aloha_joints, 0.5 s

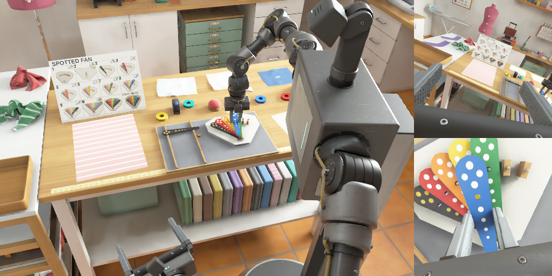R joints 48 85 -89 113 -53 -20 15, 275 -541 85, 0 -4 -100, -99 -12 0, 28. L joints 15 59 18 108 -60 31 -110, 508 377 475, 52 -85 -9, -85 -52 9, 110. Torso joints 909. Camera 372 832 1152, 2 -76 -65, -100 -3 1
[0.257, 1.029, 0.316, 1.878, -1.043, 0.536, -1.923, 1.00, 0.844, 1.481, -1.559, 1.968, -0.930, -0.352, 0.267, 0.26, 0.909]

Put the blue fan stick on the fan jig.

[0.259, 1.029, 0.314, 1.876, -1.043, 0.535, -1.923, 1.00, 0.769, 1.557, -1.598, 1.936, -0.796, -0.316, 0.391, 0.00, 0.909]
